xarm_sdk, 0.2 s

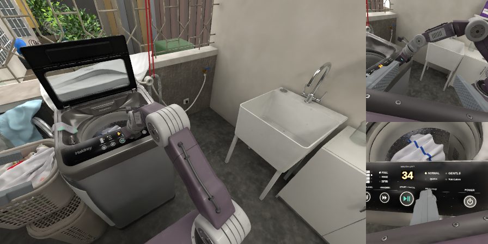R 646 -94 1009, 57 15 -81, 25 -97 0, 0. L 369 182 1293, 26 -91 -32, -96 -28 1, 110. Camera 12 -43 1613, 64 -39 -66, -52 -85 0
right.set_servo_cartesian([646.2, -93.7, 1009.4, 179.9, -35.8, 14.7])
right.set_gripper_position(0)
left.set_servo_cartesian([369.2, 181.6, 1293.2, 178.1, -71.4, -72.3])
left.set_gripper_position(850)

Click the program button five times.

right.set_servo_cartesian([646.8, -93.7, 1006.3, 179.9, -35.7, 14.7])
right.set_gripper_position(2)
left.set_servo_cartesian([369.5, 181.6, 1293.0, 178.2, -71.3, -72.3])
